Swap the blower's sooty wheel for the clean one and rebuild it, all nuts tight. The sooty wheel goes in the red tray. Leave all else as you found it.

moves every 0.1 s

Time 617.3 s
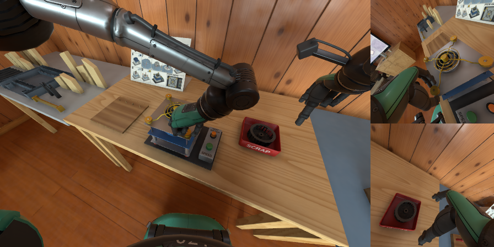C549 R591562323500600500561500579096t515488623i523606624m506606626r490540566l478539560e632527240 L504578314500600500594500465027t515474624i524432625m506433625r490460566l478461560e451498300 E504541

L500500500500501500500t500495500i500503500m500505500
Lt500496500i500503500m500505500
L500499500500503500500t500501500i500504501m500502500
L500499500500509500500t500501500m500499500
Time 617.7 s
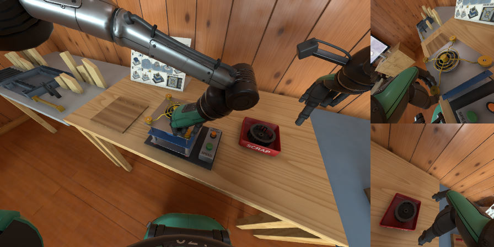C549 R591562323500600500561500579096t515488623i523606624m506606626r490540566l478539560e632527240 L504578314500600500593500463022t515472625i524434625m506436626r490460566l478461560e451497300 E504541

L500500500500518500500t500496499i499500500m500503499
L500500500500534500500t500488497i499503498m500506498r500500498l501499498
L500500500501547500500t501486496i499504498m500508497r500500497e472489493
L500499499501554500500t500486496l501499497
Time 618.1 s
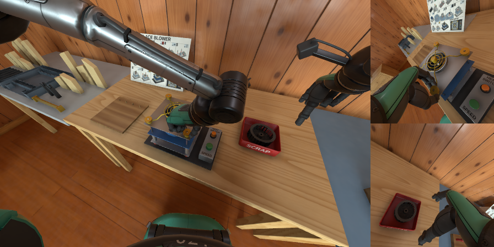C549 R591562323500600500561500579096t515488623i523606624m506606626r490540566l478539560e632527240 L504578314500600500566500425019t516470624i523436625m507436626r490460564l479460558e444495298 E504541

L499499500501555500500t500485496i500505499m499509497r500500497e455497490
L499499500500555500500t500484495i499506498m499510496r500500497l501500498
L500499500500555500500t500483495l500500498e445507484
L500499500501555500500r500500497l500500498
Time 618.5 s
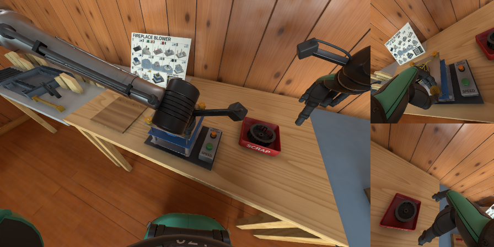C549 R591562323500600500561500579096t515488623i523606624m506606626r490540566l478539560e632527240 L504579314500600499499499400018t517470624i523436625m506437626r490460562l479460556e423496293 E504541

L499499500501554500500t499484495l500500498e450515480
L499499500500548500500
L499499500500541500500r500499497l500499498e476504485
L499499501500538500500
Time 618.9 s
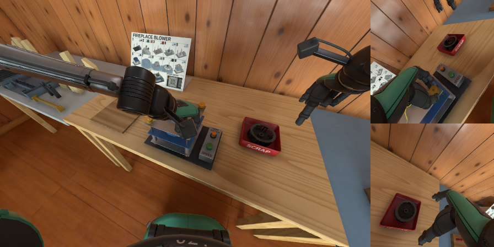C549 R591562323500600500561500579096t515488623i523606624m506606626r490540566l478539560e632527240 L504578314499600500431499428018t517469624i523436625m506436626r490460559l479460554e407500286 E504541

L500499501500536500500
L500499501500534499500t498484495r500499499l500499498e488526504
L500499501500534499500
L500499501500537500500
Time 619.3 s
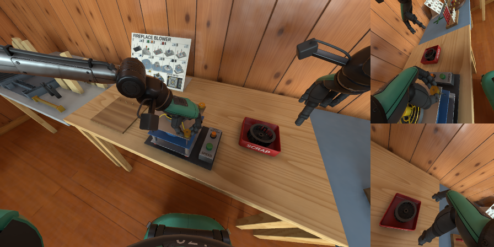C549 R591562323500600500561500579096t515488623i523606624m506606626r490540566l478539560e632527240 L505579314500600501402500480018t516469624i523436625m506436626r490458557l478458551e403509287 E504541

L500499501500540501500r500499499
L500500501499544501500
L500500501499550501500e526521524
L501500500499554501500
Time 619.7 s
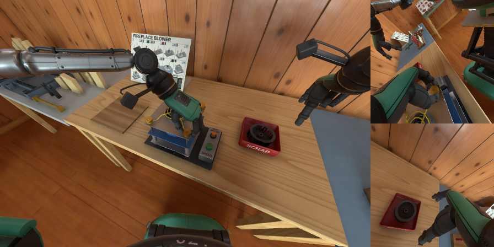C549 R591562323500600500561500579096t515488623i523606624m506606626r490540566l478539560e632527240 L504579314500600501410500544018t516469624i523436625m506436626r490458556l478458551e408519295 E504541

L501500500500556501500e541510525
L501500500500556501500t497485495m500511496r500499500
L501500499500556501500e547504519
L501500499500555502500
